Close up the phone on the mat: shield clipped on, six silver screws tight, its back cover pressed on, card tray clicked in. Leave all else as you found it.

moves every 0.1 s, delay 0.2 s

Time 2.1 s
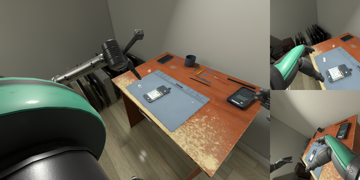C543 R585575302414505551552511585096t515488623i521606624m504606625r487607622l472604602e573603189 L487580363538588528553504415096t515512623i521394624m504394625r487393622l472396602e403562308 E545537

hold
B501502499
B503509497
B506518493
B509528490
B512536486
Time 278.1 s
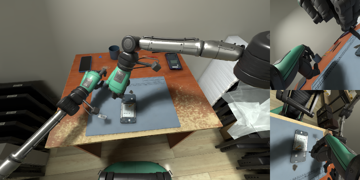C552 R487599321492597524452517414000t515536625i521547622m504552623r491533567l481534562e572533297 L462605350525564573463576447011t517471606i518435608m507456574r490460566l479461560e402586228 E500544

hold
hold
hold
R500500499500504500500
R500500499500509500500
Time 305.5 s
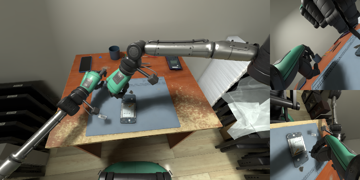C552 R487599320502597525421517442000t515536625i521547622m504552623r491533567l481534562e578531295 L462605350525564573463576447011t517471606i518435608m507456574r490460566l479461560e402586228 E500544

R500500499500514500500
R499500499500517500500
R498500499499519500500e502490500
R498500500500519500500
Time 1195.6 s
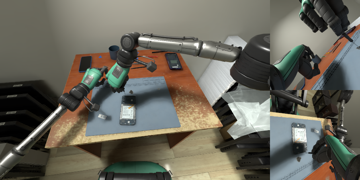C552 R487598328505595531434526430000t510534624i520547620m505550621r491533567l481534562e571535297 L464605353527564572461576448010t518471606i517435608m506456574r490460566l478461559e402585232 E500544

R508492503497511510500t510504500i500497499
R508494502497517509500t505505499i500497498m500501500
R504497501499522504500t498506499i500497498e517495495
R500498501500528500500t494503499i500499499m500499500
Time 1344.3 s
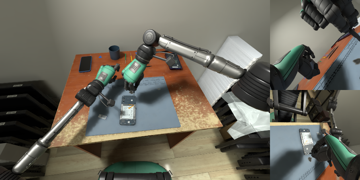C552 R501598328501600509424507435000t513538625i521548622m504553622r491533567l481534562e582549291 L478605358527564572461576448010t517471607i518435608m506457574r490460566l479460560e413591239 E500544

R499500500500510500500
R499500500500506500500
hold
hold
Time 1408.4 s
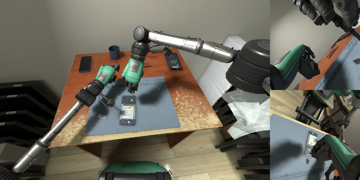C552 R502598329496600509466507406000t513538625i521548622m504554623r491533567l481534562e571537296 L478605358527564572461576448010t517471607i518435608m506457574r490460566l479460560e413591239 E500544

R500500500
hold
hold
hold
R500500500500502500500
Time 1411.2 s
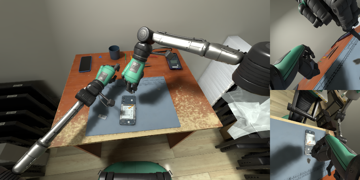C552 R502598329497600509451507413000t513538625i521548622m504554623r491533567l481534562e575538295 L478605358527564572461576448010t517471607i518435608m506457574r490460566l479460560e413591239 E500544

R500499500500502500500
R499499500500503500500e503496499
R499499499500503500500
R500499499
hold
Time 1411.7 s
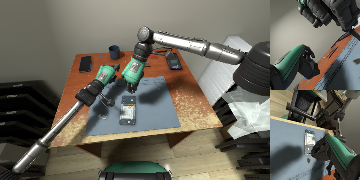C552 R502598329498600510448507415000t513538625i521548622m504554623r491533567l481534562e575537295 L478605358527564572461576448010t517471607i518435608m506457574r490460566l479460560e413591239 E500544

hold
R500500500
R500500500500501500500
R500500500500503500500
R500500500500503500500
hold
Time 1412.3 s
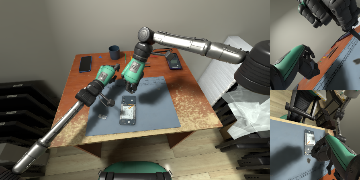C552 R502598329498600509447507416000t513538625i521548622m504554623r491533567l481534562e576537295 L478605358527564572461576448010t517471607i518435608m506457574r490460566l479460560e413591239 E500544

hold
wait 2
R500500500
hold
hold
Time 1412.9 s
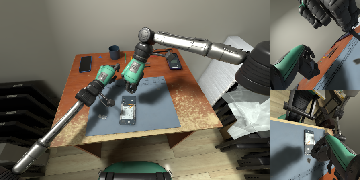C552 R502598329498600510445507417000t513538625i521548622m504554623r491533567l481534562e576537295 L478605358527564572461576448010t517471607i518435608m506457574r490460566l479460560e413591239 E500544

hold
hold
R500499499
R500499499501501500500
R500499500501503500500
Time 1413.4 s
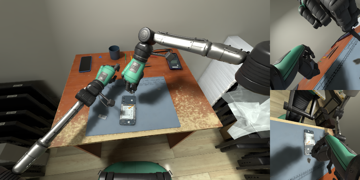C552 R502598329498600510445507417000t513538625i521548622m504554623r491533567l481534562e576537295 L478605358527564572461576448010t517471607i518435608m506457574r490460566l479460560e413591239 E500544

R500499500500504500500
R500500500500504500500
hold
R500500500500501500500
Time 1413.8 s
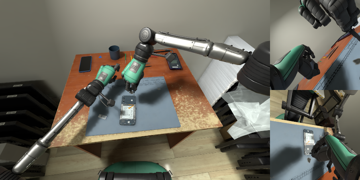C552 R502598329499599510441507419000t513538625i521548622m504554623r491533567l481534562e577537295 L478605358527564572461576448010t517471607i518435608m506457574r490460566l479460560e413591239 E500544

hold
hold
R500499499500502500500
R500499499500504500500
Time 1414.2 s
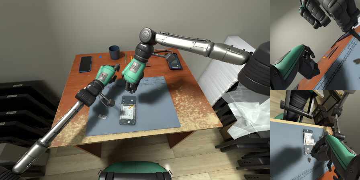C552 R502598329499599510441507420000t513538625i521548622m504554623r491533567l481534562e577537295 L478605358527564572461576448010t517471607i518435608m506457574r490460566l479460560e413591239 E500544

R500500500
hold
hold
hold
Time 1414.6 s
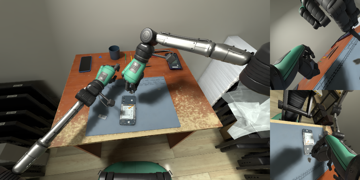C552 R502598329499599510438507422000t513538625i521548622m504554623r491533567l481534562e578538294 L478605358527564572461576448010t517471607i518435608m506457574r490460566l479460560e413591239 E500544

R500499499500502500500
R500499499500504500500
hold
hold
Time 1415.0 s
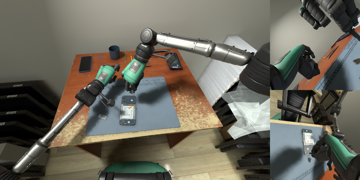C552 R502598328500599510435507424000t513538625i521548622m504554623r491533567l481534562e579538294 L478605358527564572461576448010t517471607i518435608m506457574r490460566l479460560e413591239 E500544

R499500500
hold
hold
R500500500500502500500
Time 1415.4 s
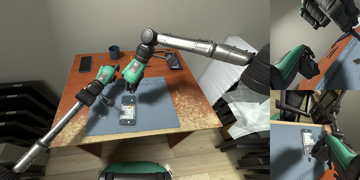C552 R502598328500599510435507424000t513538625i521548622m504554623r491533567l481534562e579538294 L478605358527564572461576448010t517471607i518435608m506457574r490460566l479460560e413591239 E500544

R500499500500504500500
hold
hold
hold
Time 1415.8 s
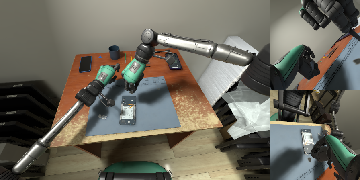C552 R502598329500599510433507427000t513538625i521548622m504554623r491533567l481534562e580538294 L478605358527564572461576448010t517471607i518435608m506457574r490460566l479460560e413591239 E500544

R500500500500502500500
R500500499500503500500
R500500499500503500500
hold
hold
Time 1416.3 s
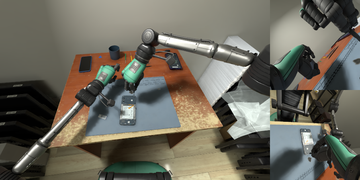C552 R502598328500599510431507428000t513538625i521548622m504554623r491533567l481534562e580538294 L478605358527564572461576448010t517471607i518435608m506457574r490460566l479460560e413591239 E500544

R500500500
R500501500
hold
hold
hold
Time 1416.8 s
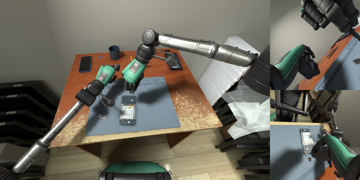C552 R501599328500599510430507429000t513538625i521548622m504554622r491533567l481534562e580538294 L478605358527564572461576448010t517471607i518435608m506457574r490460566l479460560e413591239 E500544

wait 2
R501501500
R500501500500504500500
R500500500500508500500
R500500499500511500500e509497497
R499500499500513500500
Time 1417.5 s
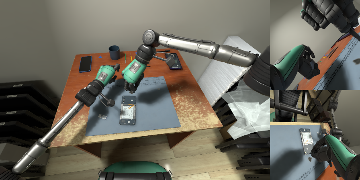C552 R502599329501599510426508433000t513538625i521548622m504554622r491533567l481534562e582538293 L478605358527564572461576448010t517471607i518435608m506457574r490460566l479460560e413591239 E500544

R499500500500515500500
R499500500500516500500
R499500500500516500500
R499500499500515500500
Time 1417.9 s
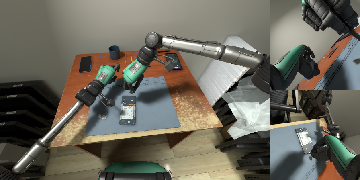C552 R501599328503599510413508451000t513538625i521548622m504554622r491533567l481534562e585537292 L478605358527564572461576448010t517471607i518435608m506457574r490460566l479460560e413591239 E500544

R499500500500515500500e508495497
R499500500500515500500
R499500500500513500500
R500500500500510501500
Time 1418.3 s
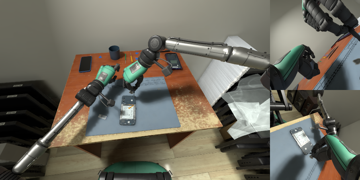C552 R501599328505599509406508468000t513538625i521548622m504554622r491533567l481534562e589535290 L478605358527564572461576448010t517471607i518435608m506457574r490460566l479460560e413591239 E500544

R500500500
R500500500500502500500
hold
hold
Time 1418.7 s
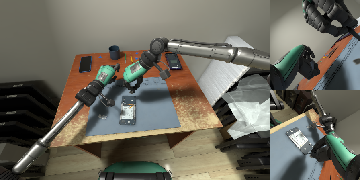C552 R501599328505600508403507477000t513538625i521548622m504554622r491533567l481534562e590535290 L478605359527564572461576448010t517471607i518435608m506457574r490460566l479460560e413591239 E500544

R500501500500504500500
R500501499500508500500
R500500499500513500500
R499500500500516500500e505491498
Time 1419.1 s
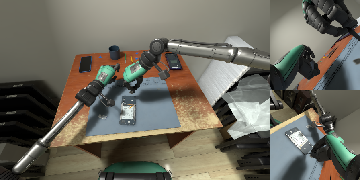C552 R501599328506599508402507482000t513538625i521548622m504553622r491533567l481534562e591535289 L478605358527564572461576448010t517471607i518435608m506457574r490460566l479460560e413591239 E500544

R499500501500517500500
R499500501500517500500
R499501500500517500500
R499500500500518500500
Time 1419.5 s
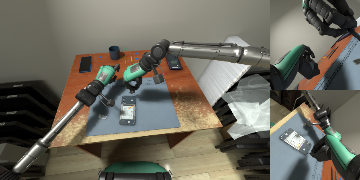C552 R500599328508599506400507504000t513538625i521548622m504554622r491533567l481534562e593532289 L478605359527564572461576448010t517471607i518435608m506457574r490460566l479460560e413591239 E500544

R499500500500517500500
R499500501500517500500
R499500501499517500500e499492501
R499500501499518500500
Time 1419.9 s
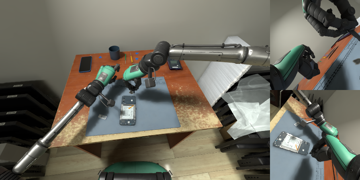C552 R500599328509599504404507528000t513538625i521548622m504554622r491533567l481534562e594529288 L478605359527564572461576448010t517471607i518435608m506457574r490460566l479460560e413591239 E500544

R499500501500518500500
R499501500500517500500
R499501500500514499500
R499500500500511499500
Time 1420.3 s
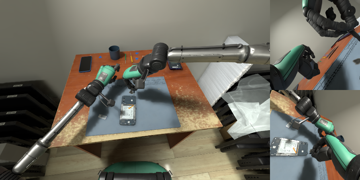C552 R500599329510600502414508550000t513538625i521548622m504554622r491533567l481534562e593527289 L478605358527564572461576448010t517471607i518435608m506457574r490460566l479460560e413591239 E500544

R500500501500507500500
hold
hold
hold
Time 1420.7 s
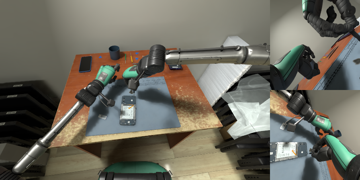C552 R500599329510599501420508559000t513538625i521548622m504554622r491533567l481534562e593528289 L478605359527564572461576448010t517471607i518435608m506457574r490460566l479460560e413591239 E500544

R500501500500504500500
R500501500500508500500
R499500500500513500500
R499500501500516500500
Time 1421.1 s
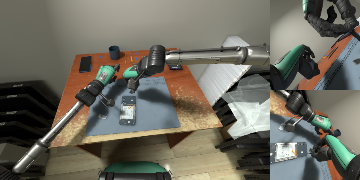C552 R500599329510600500424508565000t513538625i521548622m504554622r491533567l481534562e592528289 L478605359527564572461576448010t517471607i518435608m506457574r490460566l479460560e413591239 E500544

R499501501500517500500
R500501501500517499500e492499504
R500500501500517499500
R500500501500517500500
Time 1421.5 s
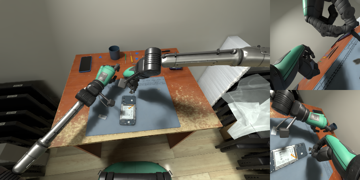C552 R499599329510599497442508581000t513538625i521548622m504554622r491533567l481534562e590529290 L478605359527564572461576448010t517471607i518435608m506457574r490460566l479460560e413591239 E500544

R500501501499518500500
R500501501499518500500
R500500501500517500500
R500500501500517499500
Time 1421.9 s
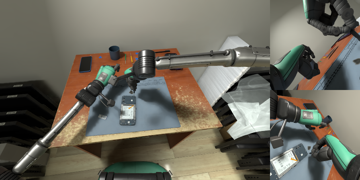C552 R499599330509599494461509592000t513538625i521548622m504553622r491533567l481534562e586530292 L478605359527564572461576448010t517471607i518435608m506457574r490460566l479460560e413591239 E500544

R500501501500517499500e488499505
R500501501500517500500
R500501501500514500500
R500501500500511500500
